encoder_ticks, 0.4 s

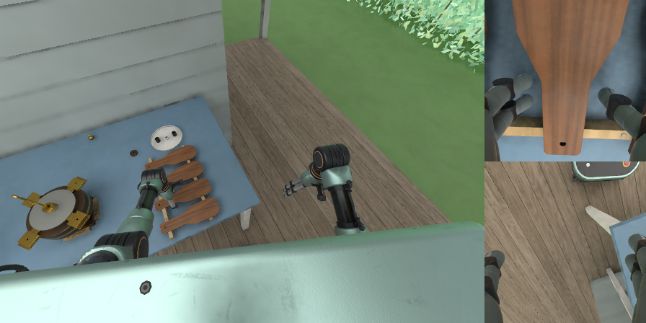R joints -9 10 119 10 -109 -85, 358 -271 246, 0 0 -100, 0 100 0, 126, tips 0 -75 146, 12 74 147, -12 74 147. L joints 15 6 50 6 -65 15, 459 291 30, 0 0 -100, -94 -33 0, 69, tips 0 44 145, 12 -42 147, -12 -42 146. Torso joints 932. Base. Camera 119 -7 917, 50 -5 -87, -10 -99 0
1944,2160,3400,2165,805,1081,126,0,-75,146,12,74,147,-12,74,147,2221,2113,2621,2118,1303,2221,69,0,44,145,12,-42,147,-12,-42,146,932,0,0,2048

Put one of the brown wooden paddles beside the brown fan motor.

1944,2159,3400,2165,804,1081,126,0,-75,146,12,74,147,-12,74,147,2221,2113,2621,2118,1302,2221,40,0,28,146,12,-27,147,-12,-27,146,932,0,0,2048
